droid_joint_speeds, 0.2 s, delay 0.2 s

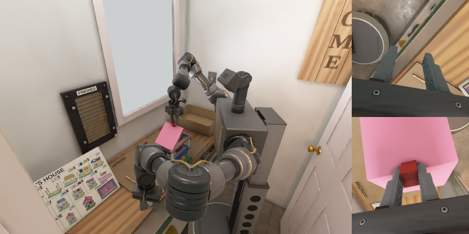R joints 136 22 -108 127 -64 34 -43, 392 -137 364, 0 0 -100, -86 52 0, 24. L joints 126 51 -127 120 -72 15 58, 449 368 241, 0 0 -100, 99 -10 0, 40. Torso joints 761. Base. Camera 288 805 924, 9 -87 -48, -100 -9 -1

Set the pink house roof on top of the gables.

[-0.05, 0.00, -0.02, 0.03, 0.01, -0.07, 0.02, 0.88, -0.01, -0.01, 0.00, -0.01, 0.00, 0.00, -0.01, 0.64, 0.000, 0.000, 0.000, 0.00]
